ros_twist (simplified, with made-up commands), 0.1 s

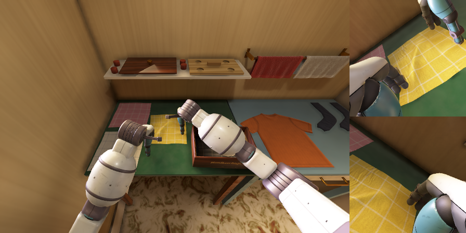R 745 -47 41, 0 -1 -100, 100 0 0, 100, tips 21 -3 153, 30 118 155, 6 118 154. L 598 138 44, -7 1 -100, -100 0 7, 101, tips 22 2 153, 30 -119 154, 6 -119 155. Base. Head 0 46. Camera 187 0 682, 70 0 -72, 0 -100 0

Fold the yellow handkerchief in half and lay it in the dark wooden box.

right_twist: {linear: {x: 0.003, y: 0.004, z: -0.001}, angular: {x: 0.00, y: 0.00, z: 0.00}}
right_gripper: {position: 0.101}
right_thumb: {thumb_x: 0.000, thumb_y: 0.000, thumb_z: 0.000}
right_index: {index_x: 0.000, index_y: 0.000, index_z: 0.000}
right_middle: {middle_x: 0.000, middle_y: 0.000, middle_z: 0.000}
left_twist: {linear: {x: 0.115, y: -0.004, z: 0.006}, angular: {x: 0.00, y: -0.08, z: 0.00}}
left_gripper: {position: 0.102}
left_thumb: {thumb_x: 0.000, thumb_y: 0.000, thumb_z: 0.000}
left_index: {index_x: 0.000, index_y: 0.000, index_z: 0.000}
left_middle: {middle_x: 0.000, middle_y: 0.000, middle_z: 0.000}
cmd_vel: {linear: {x: 0.000, y: 0.000}, angular: {z: 0.00}}
head: {pan: 0.00, tilt: 0.00}
